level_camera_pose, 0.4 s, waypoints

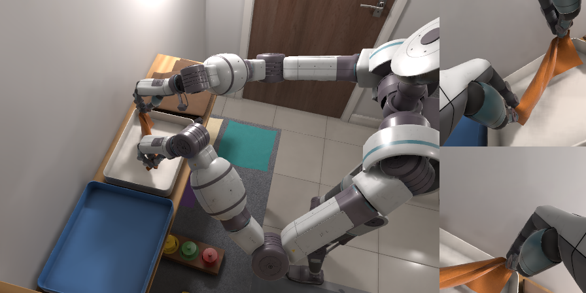R -234 1049 903, -35 93 5, -91 -35 22, 0, tips 21 50 153, 26 63 154, 4 61 155. L -182 1098 712, -13 99 6, 96 14 -23, 0, tips 18 -52 153, 31 -66 155, 6 -63 156. Base. Camera 1522, 3 82 58, 100 -4 0
R441762476465593505409465522000t500500500i500500500m500500500 L454774428487599506596514477000t500500500i500500500m500500500 B500500500

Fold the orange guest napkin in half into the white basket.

R442763476466594504409466522000t504532486i503482492m503489494 L455776428488599506596514477000t507469486i497521491m501513492
